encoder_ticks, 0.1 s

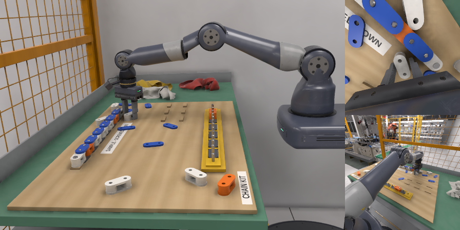R joints 4 78 20 0 82 -64, 739 -48 26, 0 -1 -100, 86 -51 1, 37. Torso joints 505. Base. Camera 398 1256 422, 13 -95 -29, -99 -12 -5
2093,2935,2273,2044,2981,1325,37,505,0,0,2048

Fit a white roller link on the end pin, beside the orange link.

2093,2936,2270,2044,2983,1325,0,505,0,0,2048
